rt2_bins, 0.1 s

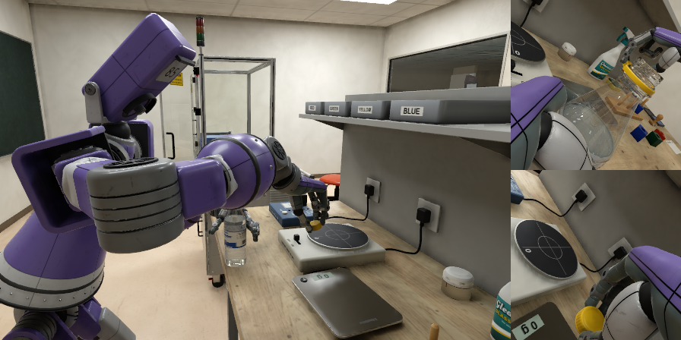R 528 -214 189, 28 -6 -96, 84 51 21, 23, tips 16 28 124, 24 67 125, 6 65 125, -10 43 56. L 365 -51 115, -22 -94 -26, -97 23 1, 96, tips 15 12 123, 21 -104 125, 4 -106 125, -13 -107 122. Camera 246 -822 459, 22 95 -21, 97 -23 0

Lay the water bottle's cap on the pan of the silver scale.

0 135 119 113 131 133 118 235 128 128 128 128 128 128 128 128 128 128 128 128 128 128 128 128 128 128 0 128 128 128 128 128 128 128 128 128 128 128 128
